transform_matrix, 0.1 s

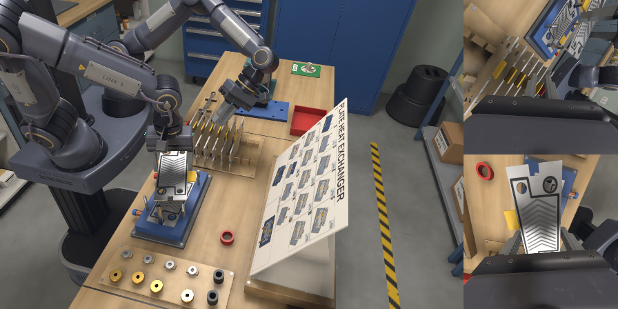R 391 -188 146, -1 0 -100, -95 -30 1, 79. L 461 19 166, -49 -42 -77, -59 -49 64, 16. Base. Camera 668 -753 756, -15 72 -67, 97 24 4
right matrix: 0.304 -0.952 -0.008 0.391 -0.953 -0.305 0.001 -0.188 -0.003 0.007 -1.000 0.146; gripper: 0.079
left matrix: 0.645 -0.589 -0.488 0.461 -0.765 -0.491 -0.417 0.019 0.006 0.642 -0.767 0.166; gripper: 0.016
base: 0.000 0.000 0.000

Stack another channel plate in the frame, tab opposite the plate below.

right matrix: 0.074 -0.997 0.000 0.391 -0.997 -0.074 0.002 -0.192 -0.002 0.000 -1.000 0.130; gripper: 0.069
left matrix: 0.477 -0.777 -0.410 0.474 -0.879 -0.415 -0.235 0.026 0.012 0.473 -0.881 0.156
